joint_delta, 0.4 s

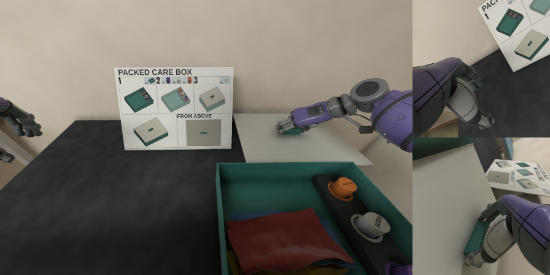R joints 100 57 -66 67 115 -64 -102, 632 -323 80, 48 1 -88, -2 100 0, 68, tips 18 4 125, 24 88 126, 7 87 126, -10 42 56. L joints 150 98 -96 126 78 -80 36, 420 398 218, 0 0 -100, -99 -15 0, 60, tips 15 -9 124, 21 -84 126, 4 -84 126, -12 -85 121. Torso joints 356. Base. Head 0 42. Camera 191 0 441, 74 0 -67, 0 -100 0

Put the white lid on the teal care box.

R562550510571498448572485t497521499i499490500m499489498r500501500 L500502500501500501500500t500501500i500501500m499499499 E500499
